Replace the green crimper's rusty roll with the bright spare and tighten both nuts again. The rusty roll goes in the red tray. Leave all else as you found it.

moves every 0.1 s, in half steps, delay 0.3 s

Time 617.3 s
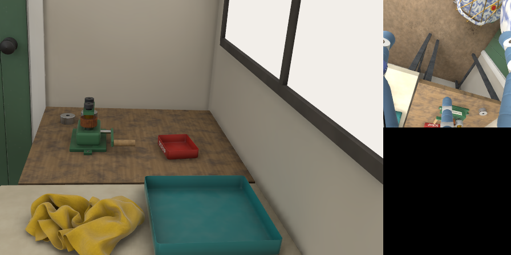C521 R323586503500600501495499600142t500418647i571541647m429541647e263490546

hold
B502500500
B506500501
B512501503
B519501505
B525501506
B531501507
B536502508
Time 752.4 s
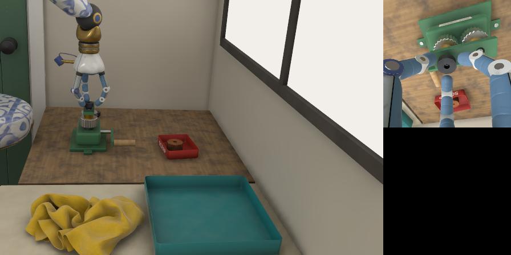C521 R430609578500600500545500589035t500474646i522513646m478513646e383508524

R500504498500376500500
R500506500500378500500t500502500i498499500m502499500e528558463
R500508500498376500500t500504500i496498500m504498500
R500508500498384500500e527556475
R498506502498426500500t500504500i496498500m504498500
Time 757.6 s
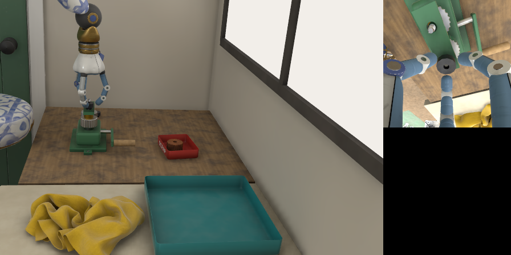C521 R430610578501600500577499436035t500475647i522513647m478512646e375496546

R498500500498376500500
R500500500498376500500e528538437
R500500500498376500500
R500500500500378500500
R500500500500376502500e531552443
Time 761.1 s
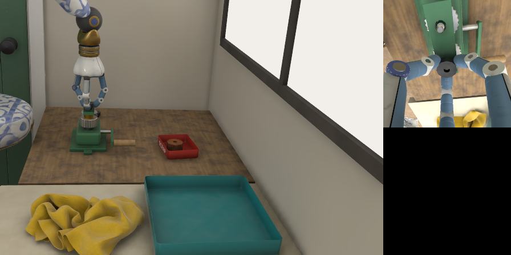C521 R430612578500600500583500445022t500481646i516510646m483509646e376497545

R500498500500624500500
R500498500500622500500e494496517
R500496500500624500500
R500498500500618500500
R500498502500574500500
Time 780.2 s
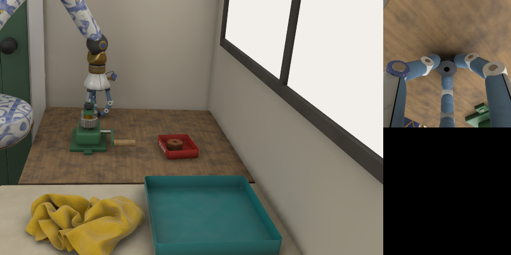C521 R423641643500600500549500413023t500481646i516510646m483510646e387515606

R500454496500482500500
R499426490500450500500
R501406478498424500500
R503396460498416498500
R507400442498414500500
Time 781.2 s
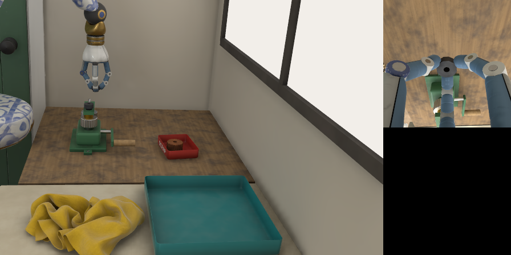C521 R424612631501600501596499471022t500481646i516510646m483510646e378500585

R511486389498414500500
R510500398496414500500
R507512422496416500500
R504520448498414502500i485489492m515490492
R503518472498432502500
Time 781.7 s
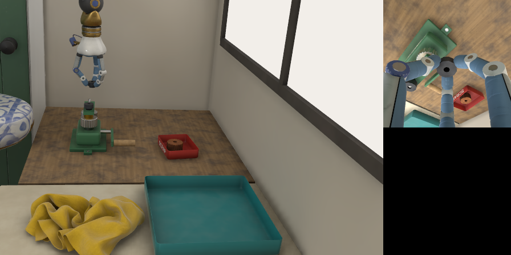C521 R426602603501600501588499547022t500481646i516510646m483510646e368493569

R501510488498466500500
hold
hold
hold
R500504502
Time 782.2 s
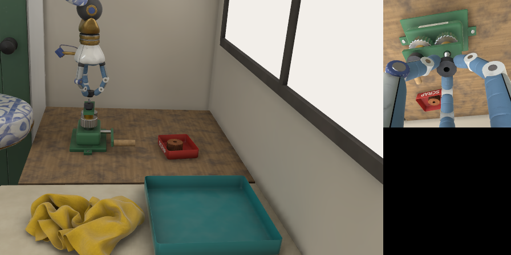C521 R427606591500600501546500589022t500481646i516509646m483510646e368493566

R498506502500492500500
R498506502500450500500
R498504500498406500500
R500504498498382500500
R500504500498376500500
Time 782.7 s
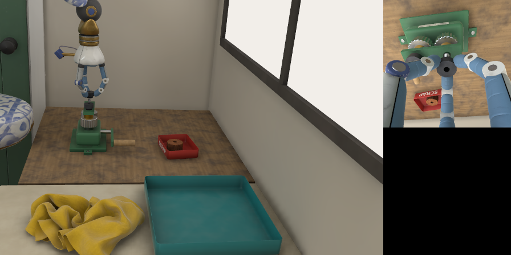C521 R427607591500600500540500592022t500481646i516509646m483510646e368493566

R500504500500376500500
R498504500500378500500
R500504500498376500500
R500504500498374500500
R500504500500374500500i485490491m514489492
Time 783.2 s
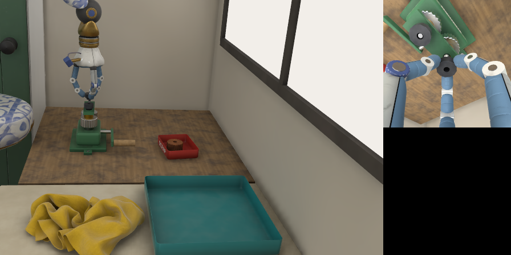C521 R427608591500600500449500586022t500481646i516509646m483510646e370493565

R500506498500384500500
R500506498500426500500
hold
R500506500500496500500i487489492m516491491
hold
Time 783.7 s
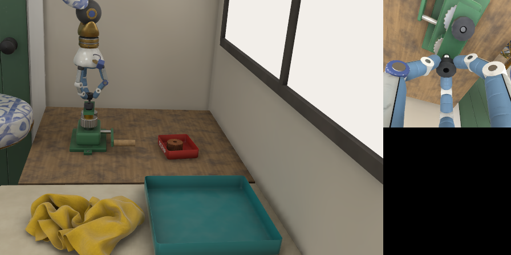C521 R427608591500600500400500493022t500481646i515510645m482509646e371494563

R500504500
R500500500i488489493m517492492
R500496500
hold
R502498496
R502502496500500500500
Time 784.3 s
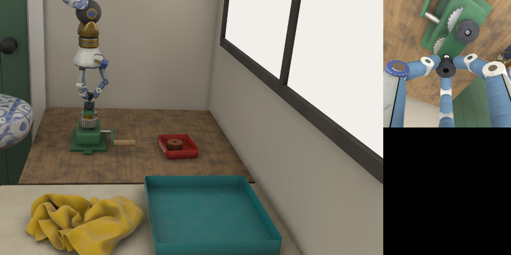C521 R427608591500600500402500480022t500481646i515510645m482509646e370494563

R500504498
R500504500
R500502500
hold
hold
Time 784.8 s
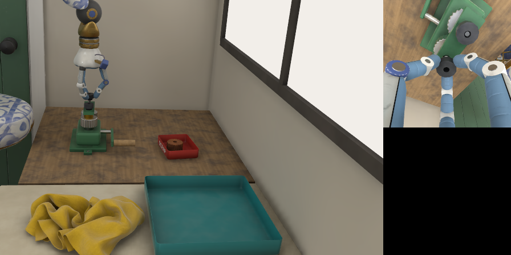C521 R427608590500600500402500480022t500481646i516509646m483510646e371494563

R500510500
R500518500500508500500
R500514500500548500500
R500504500500592500500
R500502500502616500500
R500502500502622500500
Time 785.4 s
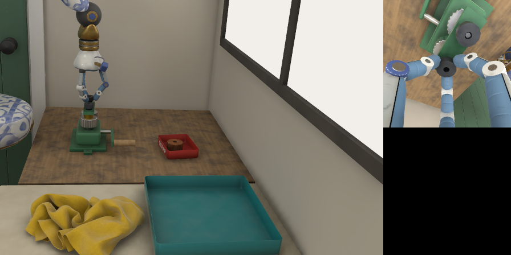C521 R427611590500600500402500482022t500481646i516509646m483510646e372494563

R500502498502622500500i485490492m514489492
R500502498500622500500
R500502498500622500500
R500502498502624500500
R500502498502624500500
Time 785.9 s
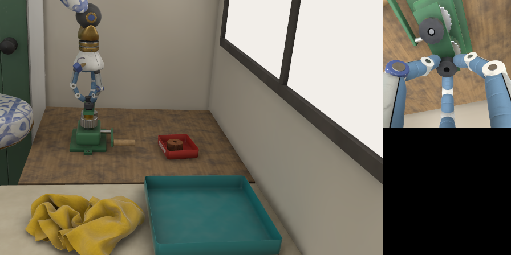C521 R427611591500600501429500570022t500481646i516509646m483511646e372494565

R500502498502622500500
R500502498502622502500i484490491m513488492
R500502498502624502500
R500502498500622500500
R500502498500622500500
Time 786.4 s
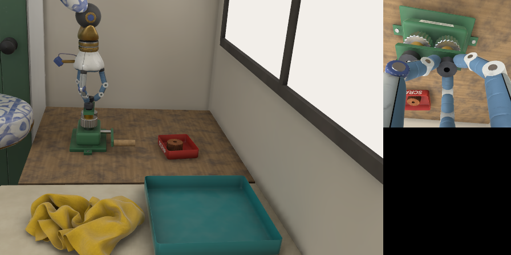C521 R427611591501600500529499596022t500482646i517509646m484511646e371494567

R500502498502622500500
R498502498502624500500
R498502498500624500500
R498502498500622500500
R498502498502622500500i484491491m512487492
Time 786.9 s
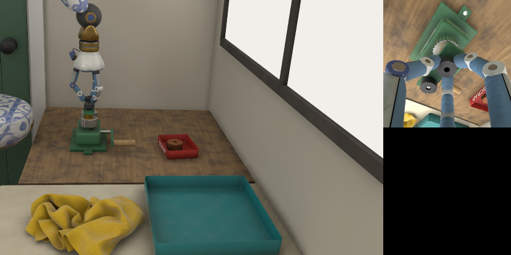C521 R427611591500600500596500529022t500481646i516509646m483510646e370494569

R498502498502622500500
R498502500502622500500
R498502500502622500500
R496502500502622500500
R498502502500622502500
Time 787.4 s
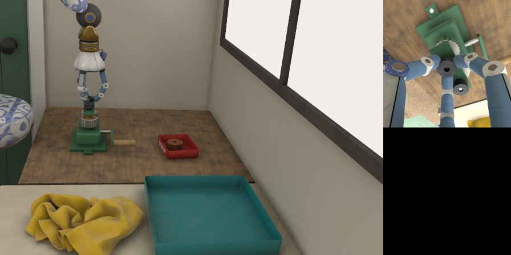C521 R427611591501600500569500428022t500481646i516509646m484510645e370494571

R498502502500622502500
R498502502502614500500
R498502502502574500500
R498502502500530500500
hold
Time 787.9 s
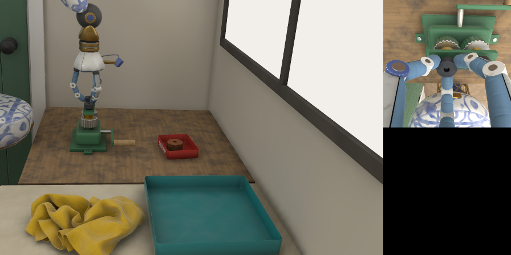C521 R427611591500600500458500409022t500481646i516509646m483510645e369494573

hold
R498498502t500510496i488493494m509491495
R498492502500492502500t500503498i496497498m503497498
R498492502500450500500t500499500i501500500m499500500
R498492502500404500500i501501500m499501500
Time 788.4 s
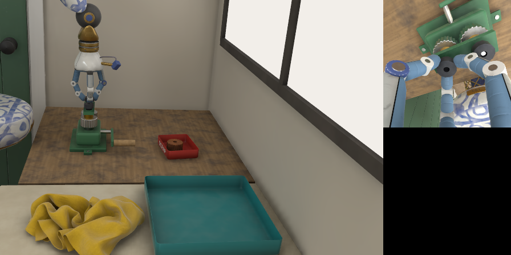C521 R427611591501600500431501428022t500481646i516509646m483509645e369494574

R500490502498380500500t500499500m499501500
R500494502498376500500t500499499i501500499m498502500
R500496500500376500500t500497499i502501499m497502500
R500498500500376500500
R500500500498376500500m499500500
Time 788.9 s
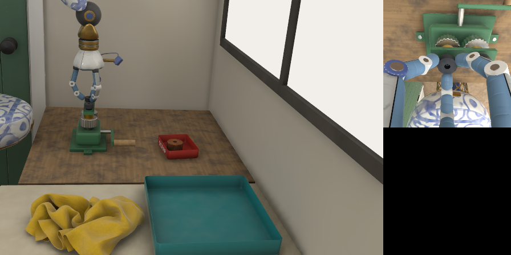C521 R427610591500600500480500402027t500479646i519511647m482510646e368494572

R500500500498376500500t500499501i502501501m499501501
R500500500498376500500t500499501
R500500500500376500500t500499501m499501501
R500500500500376500500
R500500498498376500500t500499500
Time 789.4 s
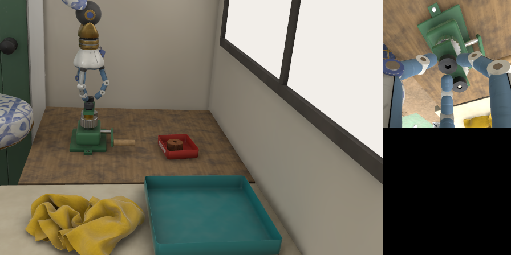C521 R427609591501600500580500440033t500476646i521512646m479512646e368493570

R500500500498376500500
R500500500498376500500
R500500500498376500500
R500500500498376500500i501500500
R500500500498376500500
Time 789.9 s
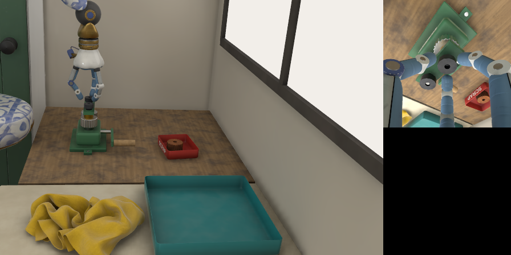C521 R427609591501600500594499535035t500474647i522513647m478513647e369493569

R500500500498374500500
R500500500498376500500
R500500500498376500500
R500502500498376500500
R500504498498374500500t500503500i497499500m503498500
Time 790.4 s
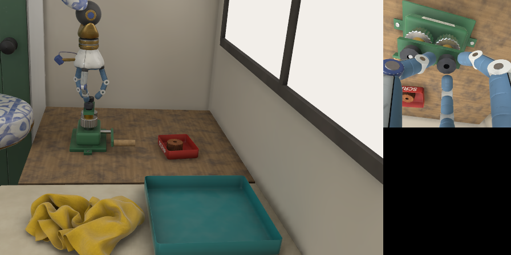C521 R427609591501600500510500600036t500474646i522513647m478513647e370493567

R500506498500374500500t500505500i495498500m505497500
R500508500500384500500i495498500
R500504500500426500500t500505500i495497500m505497500
Rt500505500i495497500m501500500
R500500500t500501500i499499499m502499499
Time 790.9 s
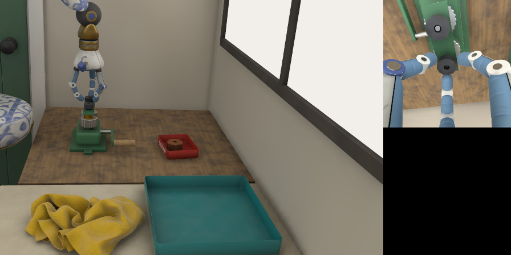C521 R427610591500600500409500541031t500477646i520512647m480511647e371494565

R500500500500508500500t500505497i493495496m510495495
R500500500500550500500t500510495i488492493m515492492
R500500500500596500500
R500500500500618500500i486493493
R498498500502622500500t500511495i485492492m515491492
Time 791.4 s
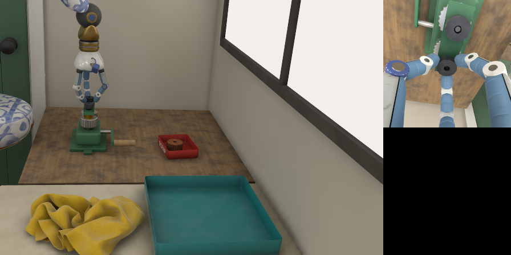C521 R427611591500600501401500510025t500479647i517511647m482510647e372494565

R498498498502626500500t500513494i483491491m516490491
R498500498502624500500i482491491m517490491
R498498500502624502500
R498498500502624502500
R498500500500626500500
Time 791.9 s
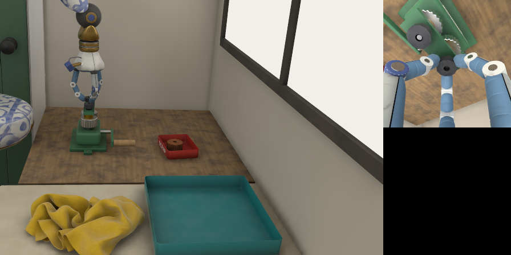C521 R427611591501600501446500584023t500480646i516509646m484509646e371494567

R498498500500624500500i484490490m519491490
R498498500502624500500
R498500500502624500500
R498498502502624500500
R498498502502624500500
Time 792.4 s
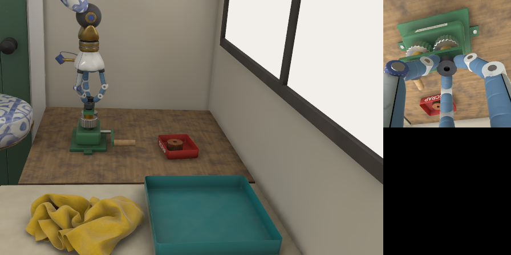C521 R427611591501600500561500579022t500481646i516510646m483509646e371494569

R498498502502626500500
R498498502502624500500
R498500502502622500500
R500500502502624500500
R500498502502624500500i482490490m517489490
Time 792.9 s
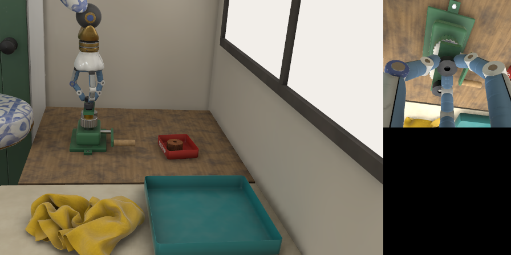C521 R427611591501600500598499479022t500481646i516510646m484510646e370494570

R500498502502626500500
R500498502502624500500
R500498502502624500500
R500500502502624500500
R500500500500616500500
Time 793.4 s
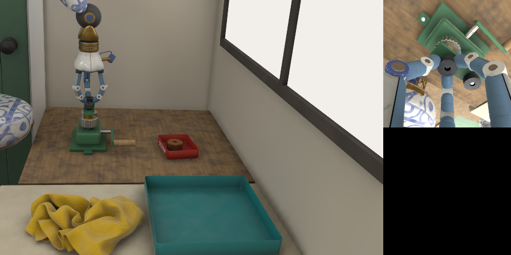C521 R427611591500600500524500403022t500481646i517510646m484509646e369494572

R500498500500574500500
R500498500500530500500i481491490m517490491
Rt500510496i483493492m514492493
Rt500508496i486494493m512493494
Rt500506497i489496495m509495496
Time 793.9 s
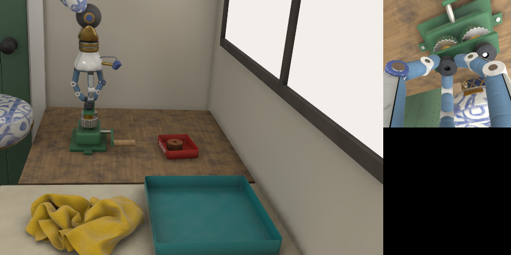C521 R427611591500600500433500426022t500481646i517509646m484509646e369494574

R500496500t500502499i496498499m503498499
R500494500500492500500t500500499i501500500m500500499
R500494500500450500500t500499500m499500500
R500492500500404500500t500499500i501501500m499501500
R500494500498382500500t500498500i502501499m499501499
R500494500498376500500t500496500i503501499m497502500
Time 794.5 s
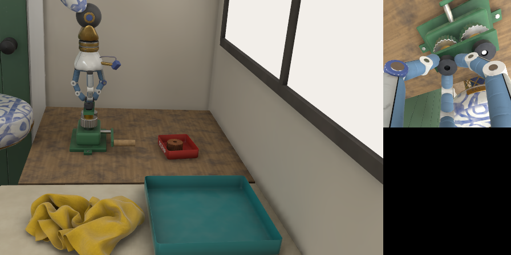C521 R427611591500600500432500427025t500479646i518510647m483510647e368494574

R500496500500376500500
R500498500500376500500t500498500m497502500
R500500500498376500500m497502500
R500500500498376500500m498501500
R500500500500376500500i501500500
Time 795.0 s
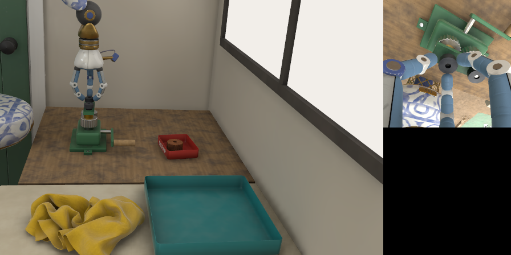C521 R427609591500600500525500403032t500475646i521512646m480511646e368494572

R500500500500376500500
R500500500498376500500
R500500500498374500500t500499500
R500500498498376500500
R500500498498376500500
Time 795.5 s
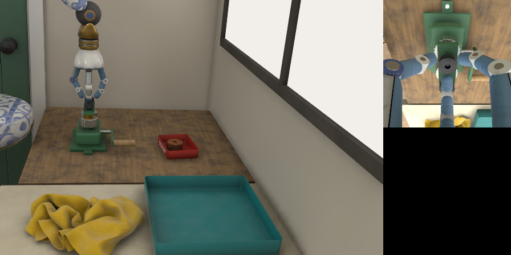C521 R427609591500600500598500479035t500475646i522513646m478513646e369493570

R500500500498376500500
R500500500500376500500
R500500500500376500500
R500500500498376500500
R500500500498374500500
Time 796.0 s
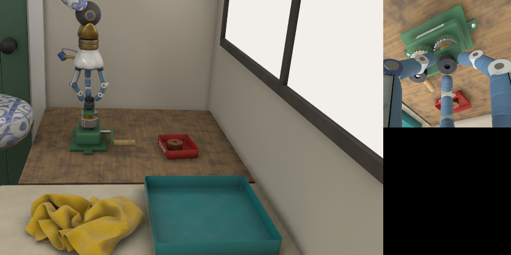C521 R427610591501600500561500580036t500474646i523513646m478513646e369493568

R500500500498374500500
R500502500498376500500
R500504500498376500500t500501500i498499500m502499500
R500506500498376500500t500504500i496498500m504498500
R500508500500384500500
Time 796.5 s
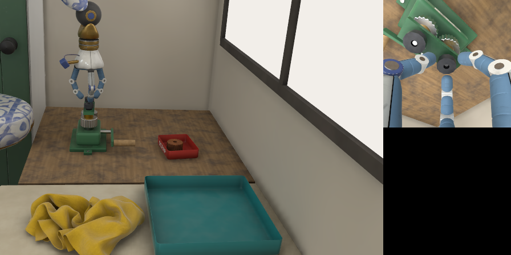C521 R427610591500600500455500589036t500474646i523513646m478513646e370494567

R500504500500428500500t500504500i496498500m504498500
R500502500500472500500t500501500i496498500m504498500
R500500500t500498500i496498500m504498500
R500500500500508500500t500499500i499500500m501500500
R500500500500550500500t500506498i494497497m506496497
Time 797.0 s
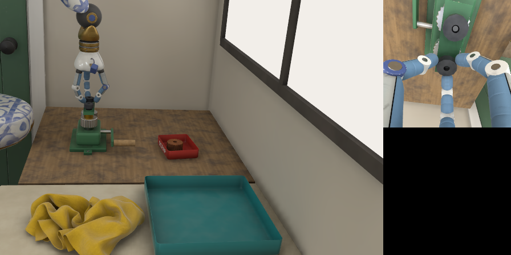C521 R427611591500600500401500512028t500478646i519511646m482511646e372494565

R500500500500596500500t500512496i487493493m513492493
R500500500502620500500t500514494i482491490m517489490
R500500500502624500500
R500498500500624500500
R500498500500624500500t500512495i483493491
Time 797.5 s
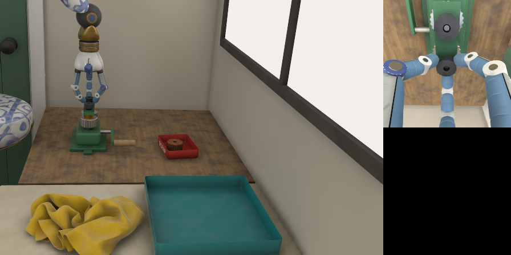C521 R427611591500600500409500542024t500479646i517509646m484510646e372494566

R500498500502624500500
R500498500502624500500
R498498500502624500500
R498498500502624500500
R498498500502624500500
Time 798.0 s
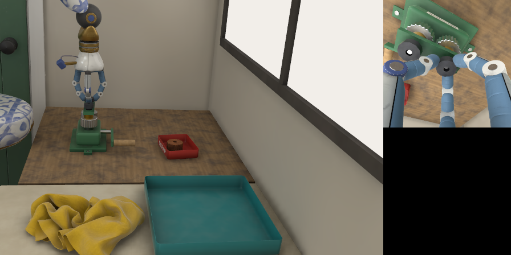C521 R427611591500600500498500600022t500480646i517508646m484510646e371494568

R498498500502624502500
R498498500502624502500
R498498500500624500500
R498498500500624500500i482493491
R498498500502624500500
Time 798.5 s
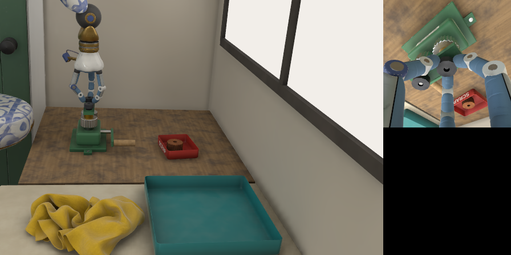C521 R427611591500600500589499545022t500480645i516509646m484510646e370494570

R498498500502624500500
R498498500502624500500
R498500500502624500500
R498500500502624500500
R498498502500624500500
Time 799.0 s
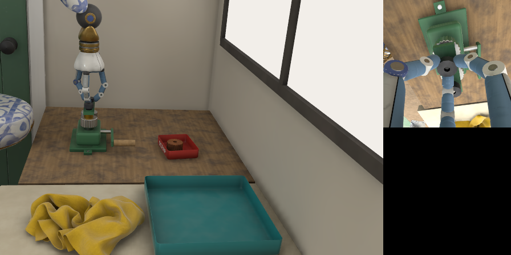C521 R427612591500600500579500439022t500481645i516509646m484511646e370494572

R498498502500626500500
R498500502502626500500i481494490m516488490e494500515
R498500500502616500500
R498498502500574500500
R498498502500530500500
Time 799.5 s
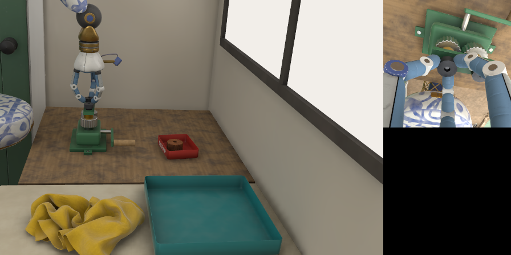C521 R427612591500600500479500402022t500481645i517509646m485511646e369494574

hold
hold
R498496502t500508496i486495493m512491493
R498494502500490500500t500503499i495498498m504497498
R498492502500448500500t500499500i501500500m499500500
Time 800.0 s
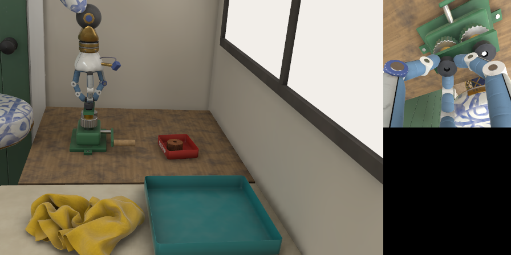C521 R427612591501600500430501429022t500480646i516509646m484510646e368494576

R498492502498402500500t500499500i501501500m499501500
R500492500498380500500t500498500m499502500
R502494500498376500500t500497500i501500499m498502500
R502496500500376500500i502500499
R500498500500376500500t500499500i502500499m498501500
